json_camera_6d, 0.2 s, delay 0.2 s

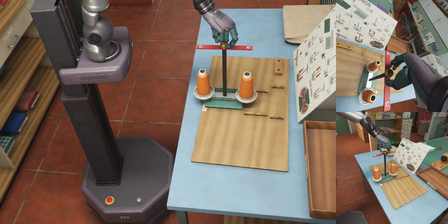R 199 -251 1419, 10 68 73, 83 34 -43, 35, tips 15 22 125, 24 72 126, 6 72 125, -10 40 66, -21 39 59. Base. Camera 1186, -11 -68 -73
{"arm": {"position": [0.199, -0.251, 1.419], "rotation": [0.545, -0.651, 0.529, 0.833, 0.344, -0.434], "gripper": 0.035, "thumb": [0.015, 0.022, 0.125], "index": [0.024, 0.072, 0.126], "middle": [0.006, 0.072, 0.125], "ring": [-0.010, 0.040, 0.066], "little": [-0.021, 0.039, 0.059]}, "base": [0.000, 0.000, 0.000]}

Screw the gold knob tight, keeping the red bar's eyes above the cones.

{"arm": {"position": [0.200, -0.250, 1.417], "rotation": [0.038, -0.735, 0.677, 0.993, -0.046, -0.106], "gripper": 0.035, "thumb": [0.015, 0.021, 0.125], "index": [0.024, 0.073, 0.126], "middle": [0.006, 0.072, 0.125], "ring": [-0.010, 0.040, 0.066], "little": [-0.021, 0.039, 0.059]}, "base": [0.000, 0.000, 0.000]}
